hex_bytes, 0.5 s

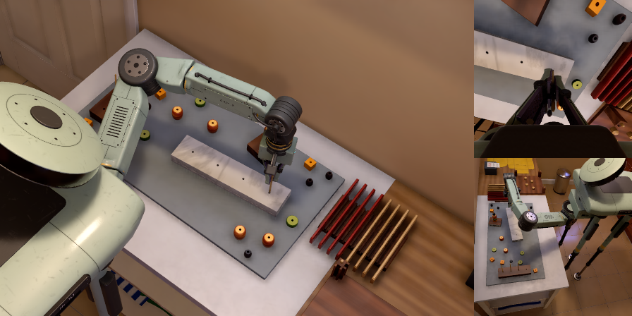R 179 1529 999, 0 100 0, 97 0 -25, 4. Base. Camera 1649, 5 82 56, 100 -6 0

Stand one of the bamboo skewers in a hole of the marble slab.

8017FF8A0800800800FFF800800800
